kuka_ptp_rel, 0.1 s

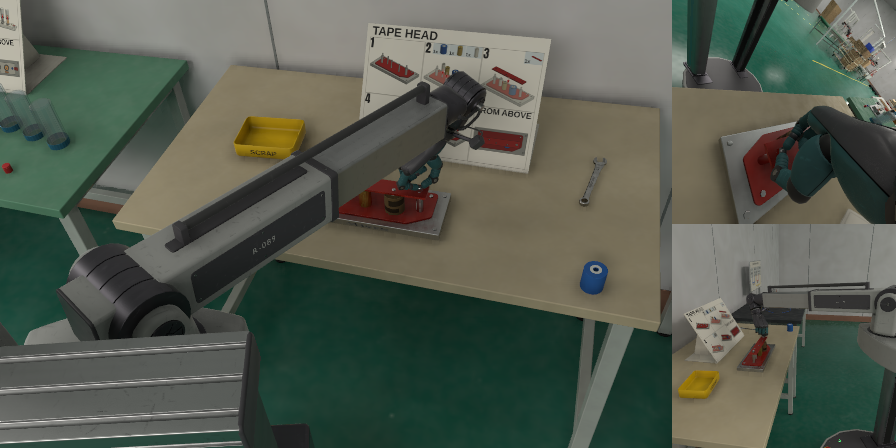R joints 45 84 275 17 -113 -153, 539 -440 84, 6 -4 -100, -33 94 -6, 0, tips 18 36 105, 19 58 103, 7 33 71, -8 29 64, -17 31 57. Torso joints 693. Base. Camera -508 -346 1058, 70 6 -71, -1 -100 -10

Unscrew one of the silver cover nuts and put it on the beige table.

PTP_REL {A1 0.06, A2 -0.01, A3 -0.1, A4 0.22, A5 0.09, A6 0.50}
SET_thumb({thumb_x 0.0, thumb_y -6.0, thumb_z 3.0})
SET_index({index_x -1.0, index_y 4.0, index_z 2.0})
